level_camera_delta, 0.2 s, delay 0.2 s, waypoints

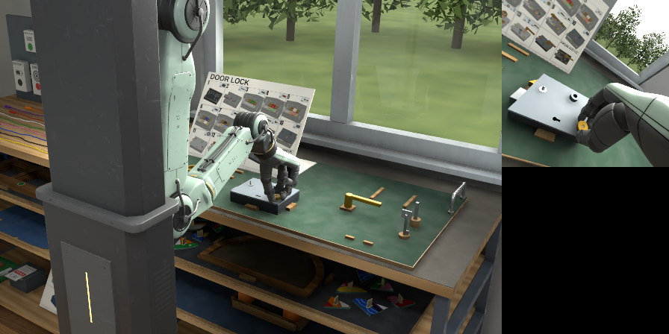R 79 670 1489, 1 100 1, 70 -1 71, 14, tips 19 38 148, 30 73 151, 7 70 149, -13 52 68. Base. Camera 735, 0 37 93, 100 -1 0

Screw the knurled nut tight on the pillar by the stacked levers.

R499499500499507500486t504525491i497484495m500489495r500499500 B500500500
